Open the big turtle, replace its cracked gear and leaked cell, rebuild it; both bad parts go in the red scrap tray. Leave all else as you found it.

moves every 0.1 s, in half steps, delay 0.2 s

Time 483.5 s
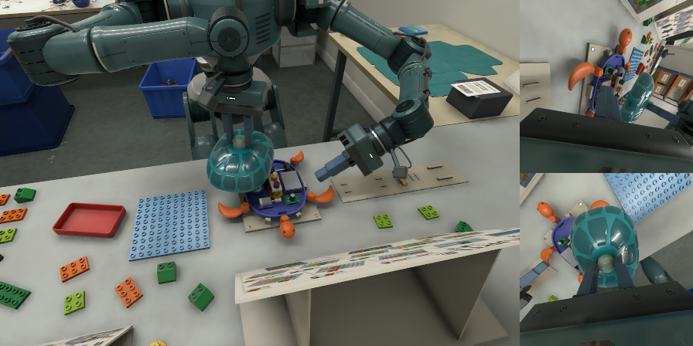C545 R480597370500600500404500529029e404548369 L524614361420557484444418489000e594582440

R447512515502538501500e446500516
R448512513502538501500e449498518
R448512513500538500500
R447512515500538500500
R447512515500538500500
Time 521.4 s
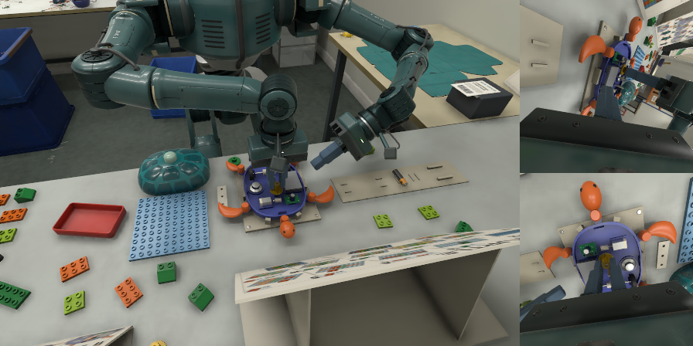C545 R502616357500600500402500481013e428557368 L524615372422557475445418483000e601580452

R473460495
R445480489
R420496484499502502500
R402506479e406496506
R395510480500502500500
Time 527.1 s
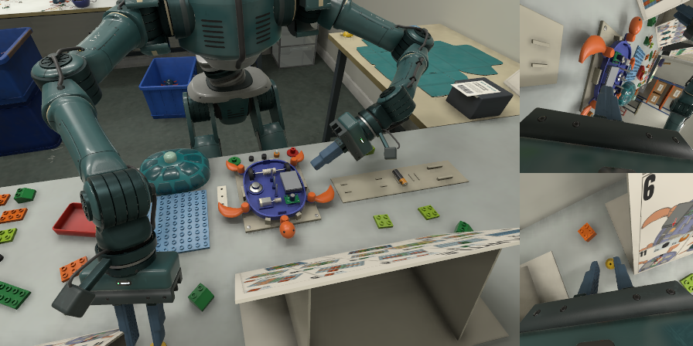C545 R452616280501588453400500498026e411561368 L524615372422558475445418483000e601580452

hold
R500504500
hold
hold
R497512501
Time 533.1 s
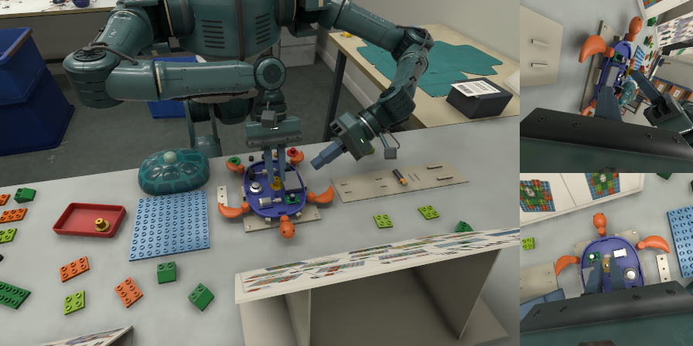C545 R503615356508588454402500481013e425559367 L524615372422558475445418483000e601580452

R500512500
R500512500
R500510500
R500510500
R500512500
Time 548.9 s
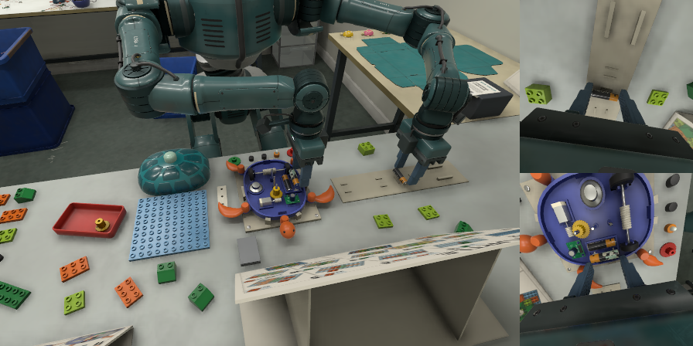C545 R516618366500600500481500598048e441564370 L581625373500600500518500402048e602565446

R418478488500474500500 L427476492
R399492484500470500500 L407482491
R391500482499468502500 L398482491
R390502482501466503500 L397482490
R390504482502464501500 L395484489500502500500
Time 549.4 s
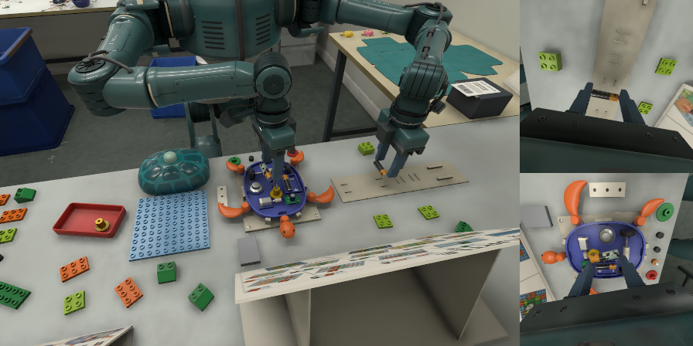C545 R494613363500600499459501591048e420562367 L562618372500600500518500402048e598563438

R391504482500466500500 L396484492e461492445
R389506483499466502500 L394484491
R389504483499466502500 L394482491
R389506483499466502500 L397484490
R390504482500466500500 L406488493
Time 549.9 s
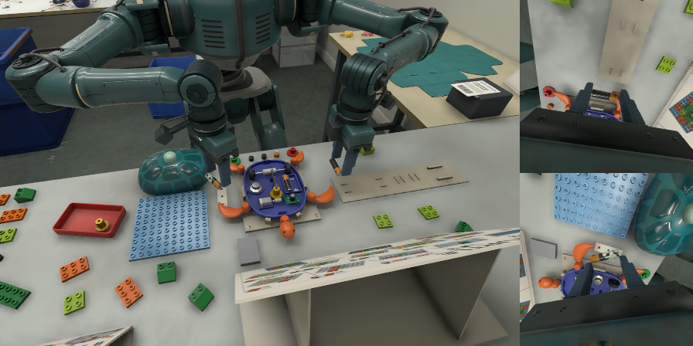C545 R465614359500600499432500573048e392562373 L534613370500600500517500402048e587562423

R390504482502466501500 L420494493500502500500
R391504482501466503500 L448510495
R390506484499466502500 L472524496
R390504484499466502500 L491526500
R389504483500466500500 L497516501e500502500
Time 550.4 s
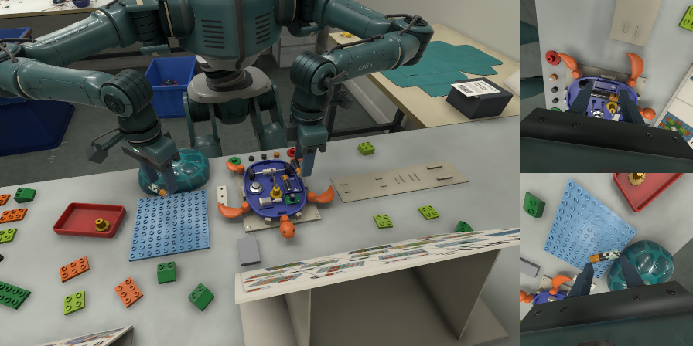C545 R435615354500600500413500549048e368561388 L516614368500600500517500401048e576563414

R390504482500466500500 L500514500e502498501
R391504482499466502500 L500512500
R396506483499466502500
R406510486499470502500
R435520490499478502500
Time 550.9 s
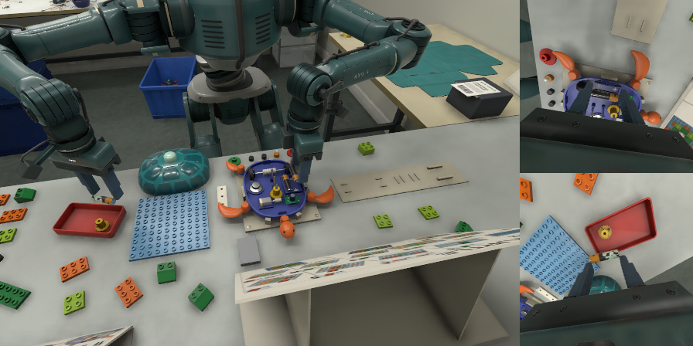C545 R406616350500600500402500519048e355559404 L516618368500600500516500401048e576564414

R464530494
R488530498500496500500
R497522501
R500512500
hold
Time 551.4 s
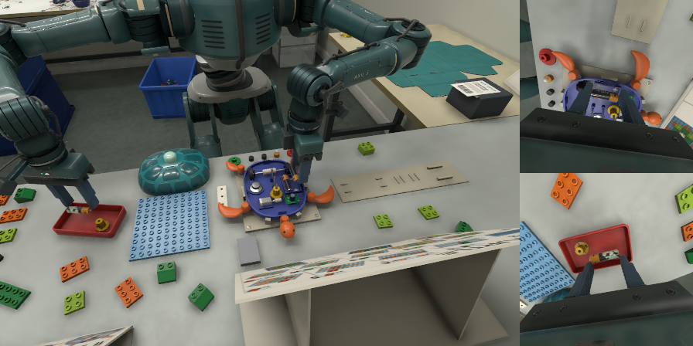C545 R397622349500600500400500509048e352559409 L516618368500600500516500401048e576564414

hold
hold
R502512501
R501524498
R500528500
R500524500500500500515
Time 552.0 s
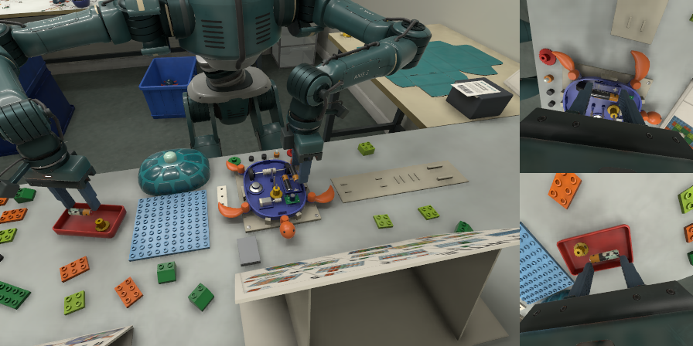C545 R397625349500600500400500509048e353560408 L516618368500600500516500401048e576564414

R500514500500500500505
hold
R500500500
hold
hold
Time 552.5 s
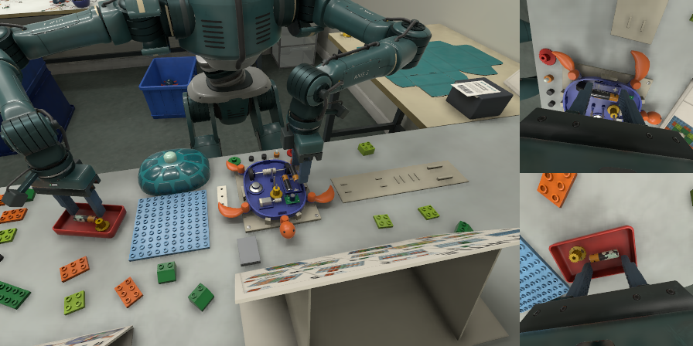C545 R397629349500600500400500509053e353560408 L516618368500600500516500401048e576564414

L501504498
L501508498
L501510498
L502510496
L502512496
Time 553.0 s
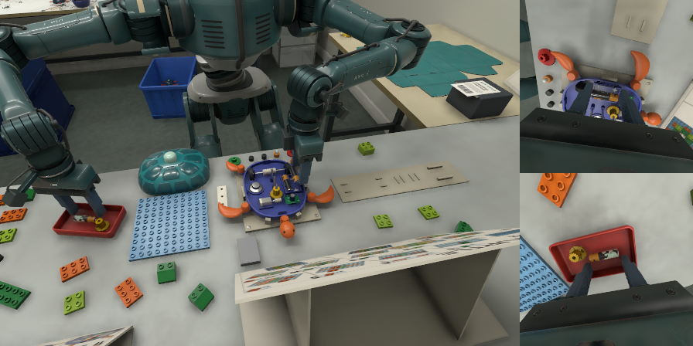C545 R397629349500600500400500509053e353560408 L516619368500600500516500401048e576565414

L499512497
L498512499
L500510500
L502508501
L502506501500498500500
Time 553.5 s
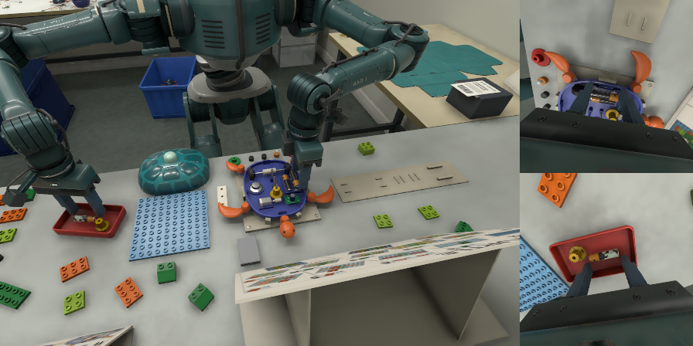C545 R397629349500600500400500509053e353560408 L516622368500600500516500401048e575566414

L499506502
L500506500
L500506500
hold
hold
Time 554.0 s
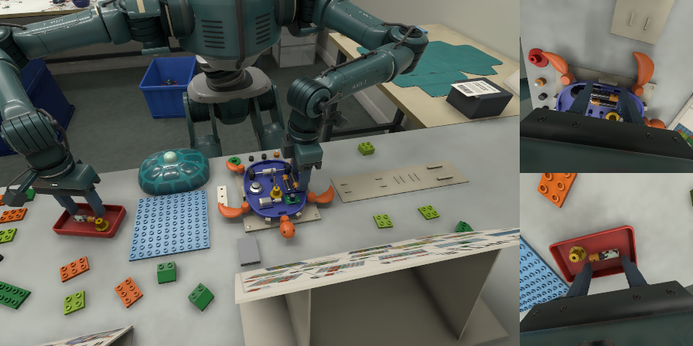C545 R397629349500600500400500509053e353560408 L516623368500600500517500402048e575567414

L500500500500500500514
L500500500500500500505
hold
hold
hold
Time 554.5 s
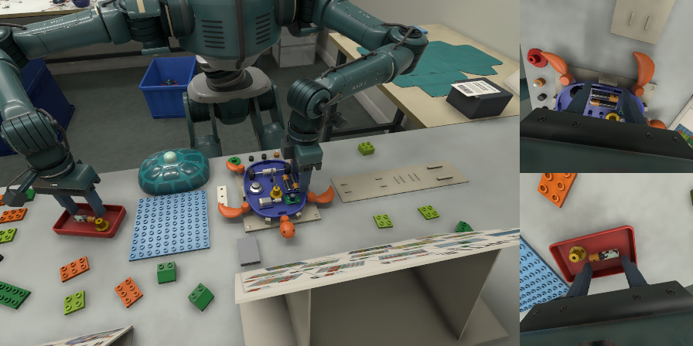C545 R397629349500600500400500509053e353560408 L516624368500600500517500402053e575567414

hold
R500482500 L500482500
R503466499500500500493 L500462500
R511458497 L504440500
R526462494500498500500 L512430502
R552474487500494500500 L535436507
R576490482500492500500e534500446 L558450515
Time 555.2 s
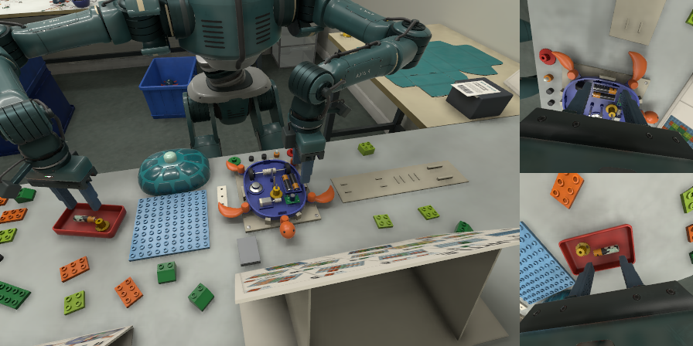C545 R400621348500600499400500509046e353560407 L517613368500600500517500402053e577562414

R593500475500492500500e547506434 L580460520
R604500472500492500500e560510426 L593462521
R607502474502490501500e566514429 L597464523
R606500471500490500500e570508433 L599464524
R606500473500490500500 L599464524502500501500
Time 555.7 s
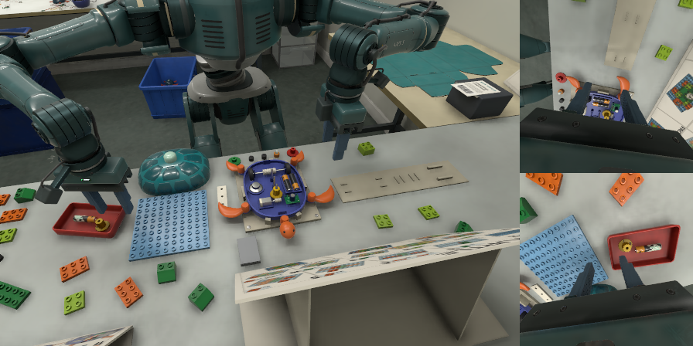C545 R424620342500600500400500501046e367562390 L538601373500600500517500402053e590557426

R606500473500492500500 L594464523
R606502473498490499500 L580470520
R606500473498490499500 L560476514
R605500474501490498500 L535486507e511486522
R606500473501492498500 Le504488509
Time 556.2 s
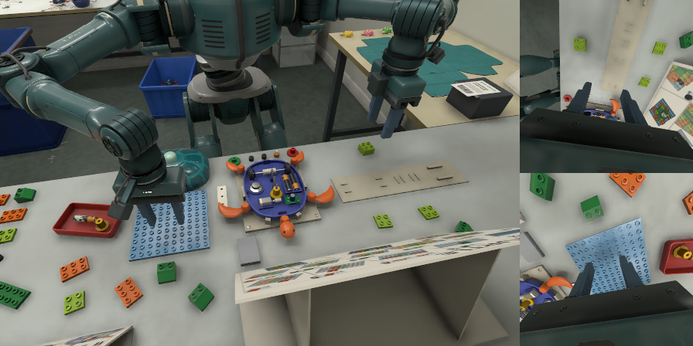C545 R452620334499600500400499492046e389564374 L560593378500600500517500401053e600554440

R604502472498492499500 L500500500500500500500
R603502474498490499500
R596504477500490500500 L500500500
R584508479500492500500
R554522484
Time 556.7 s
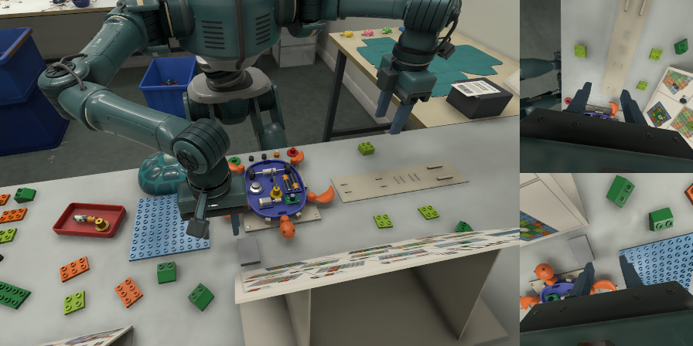C545 R479620327500600501401500484046e417564368 L562592378500600500517500401053e600553441

R527532492498498499500
R506530497
R501520498
hold
R500504500
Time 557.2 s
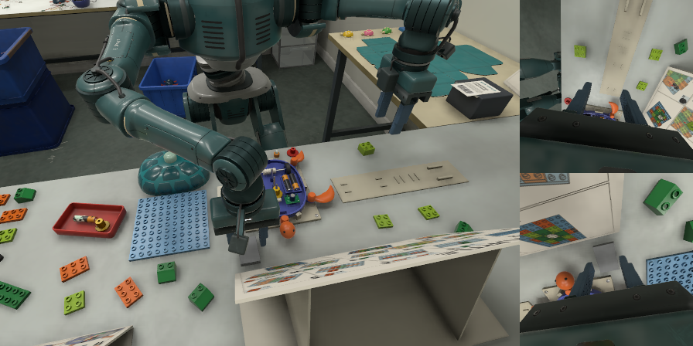C545 R487627324500600500402500481046e426567368 L562592378500600500517500401053e600553441

hold
R500500500
hold
R502504496
R501510494
R500514496
R498512499
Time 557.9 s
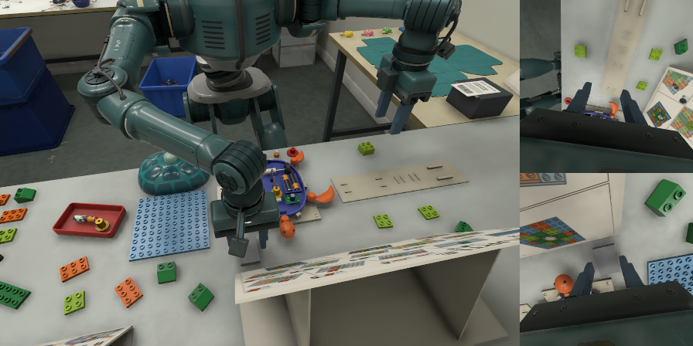C545 R487628324500600500402500481046e427567368 L562592378500600500517500401053e600553441

R500508500
R500506500
hold
hold
R500500500500500500460
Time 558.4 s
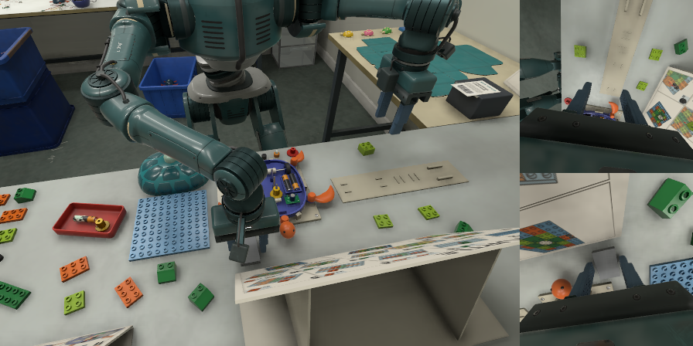C545 R487630324500600500402500481046e427568368 L562592378500600500517500401053e600553441

R500500500500500500460
R500500500500500500460
hold
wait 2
R500494500
R500484500
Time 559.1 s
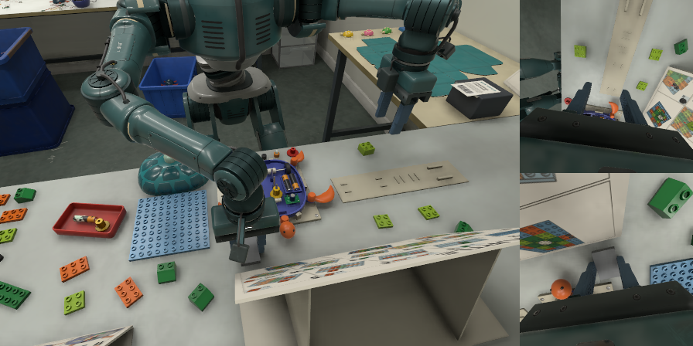C545 R487630324500600500402500481038e427568368 L562592378500600500517500401053e600553441

R502460501
R502442505
R510444519
R520458535
R534472559
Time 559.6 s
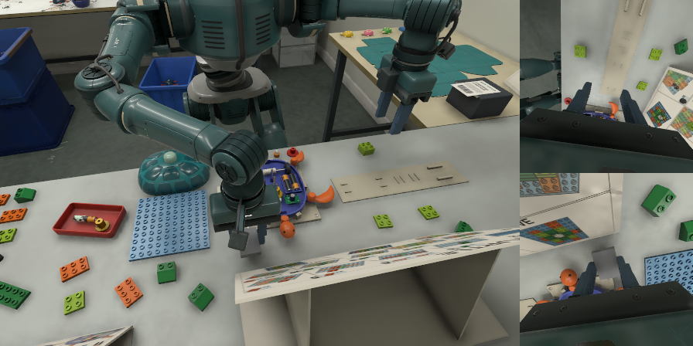C545 R488620325500600500402500481038e426564368 L562592378500600500517500401053e600553441

R544478578
R550480588
R552482589
R554486590
R554492590
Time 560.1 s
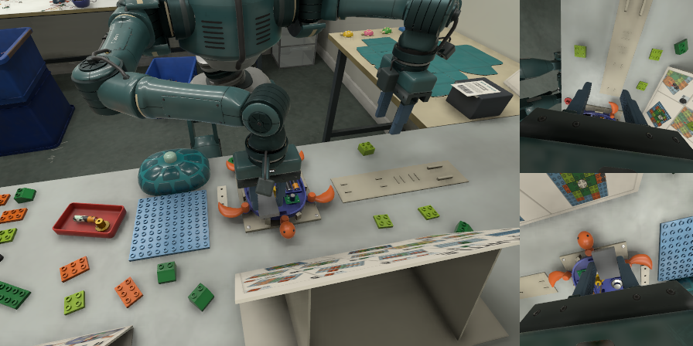C545 R500614345500600499402500481038e428561368 L562592378500600500517500401053e600553441

R547498582
R538504568
R526516544
R513528523
R504526509
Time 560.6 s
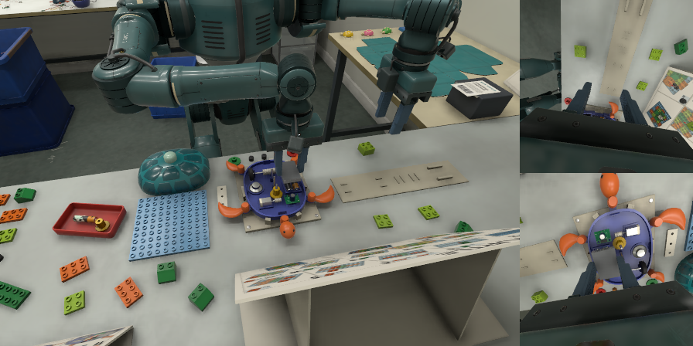C545 R511614364500600500402500481038e436562369 L562592378500600500517500401053e600553441

R501518503
R501512498
R501512498
R500508500
hold
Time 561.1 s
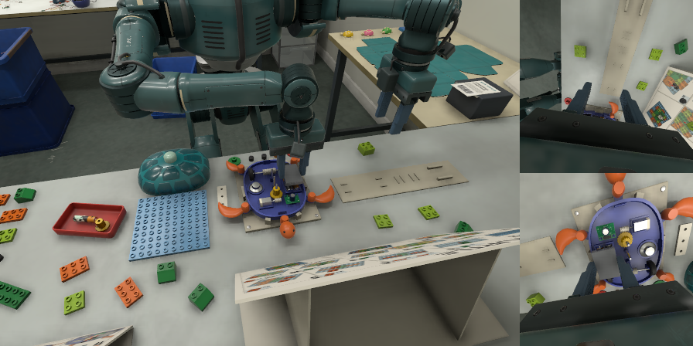C545 R512619365500600500402500481038e437565369 L562592378500600500517500401053e600553441

hold
hold
R500506496508500502500
R499510493516500504500
R501512494512500502500
R501510498504500500500
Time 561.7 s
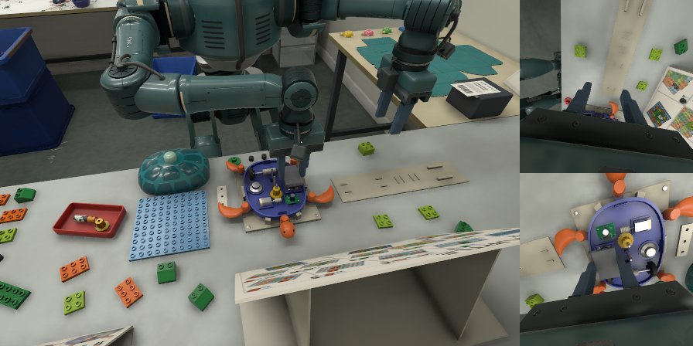C545 R511620365499600504402500481038e438566370 L562592378500600500517500401053e600553441

R501506503
R500504504
R498504504494500499500
R499504502490500497500
R500504500490500497500
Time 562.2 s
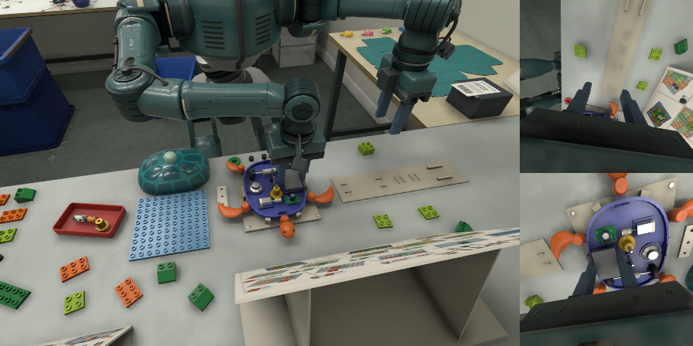C545 R512622365499600507402500482038e438567370 L562592378500600500517500401053e600553441

R501506498492500498500
hold
R498504499
hold
hold
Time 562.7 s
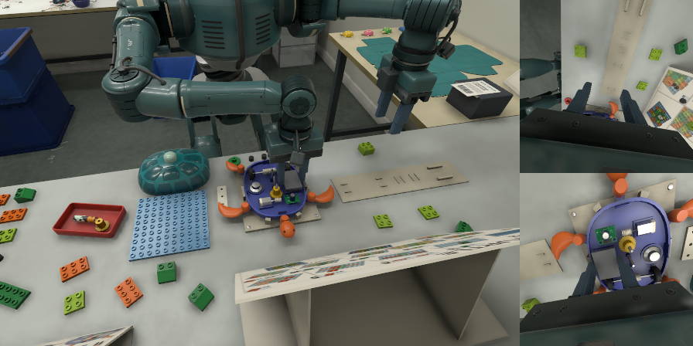C545 R512623365501600500402501481038e437567370 L562592378500600500517500401053e600553441

hold
R498504499499502502514
R498504499499502502507
hold
hold
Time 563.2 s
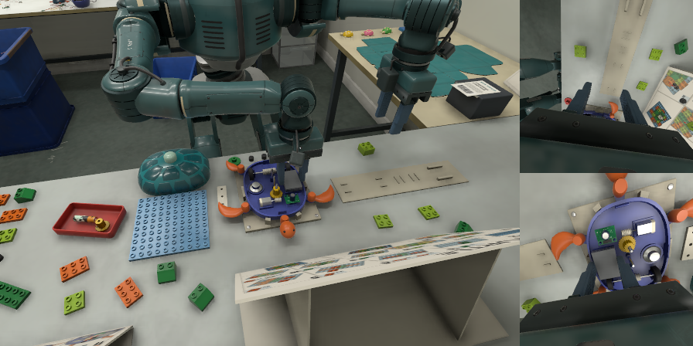C545 R511623365500600499402500482045e437567370 L562592378500600500517500401053e600553441

R501492503
R500482504
R500480504500500500476
hold
hold
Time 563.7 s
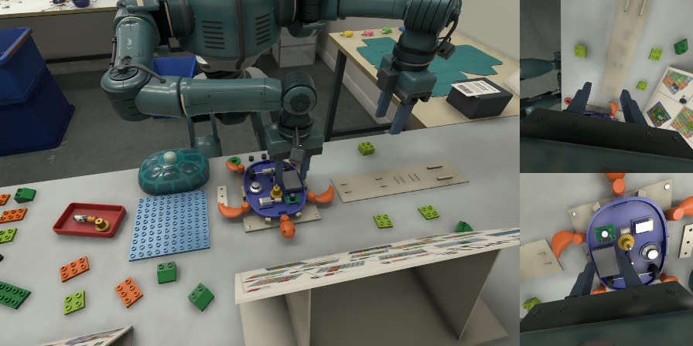C545 R511621365500600499402500482036e437566369 L562592378500600500517500401053e600553441

hold
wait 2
R500504500
R500512500
R500518500
R500522500
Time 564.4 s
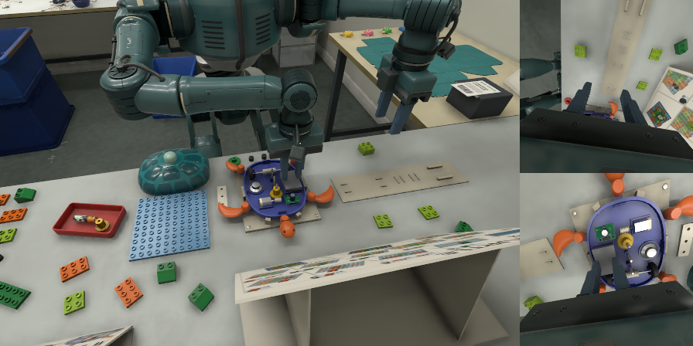C545 R511621366500600500402500482021e437566369 L562592378500600500517500401053e600553441

R500520500
hold
R499514502
R499508502
R499500502
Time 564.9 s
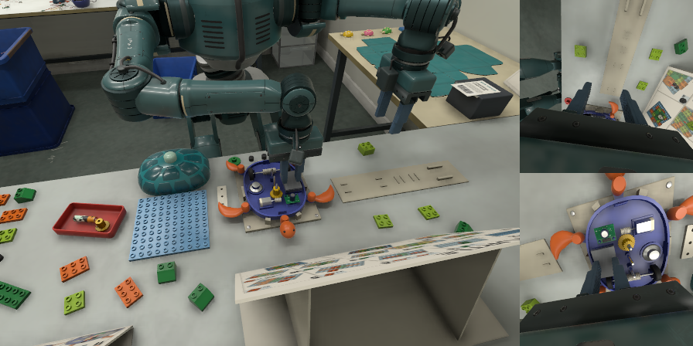C545 R511623366500600499402500482021e437567370 L562592378500600500517500401053e600553441

R499494502
R500490500
hold
hold
hold
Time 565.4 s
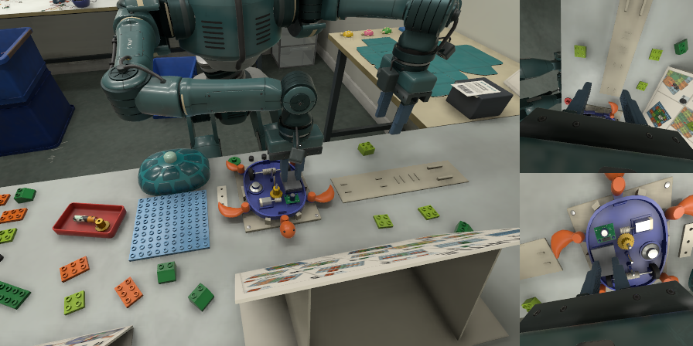C545 R511621366500600500402500482021e437566369 L562592378500600500517500401053e600553441

R500494500
R499488502500500500503
R501478512
R503472524
R507480549
R510496574500498500500
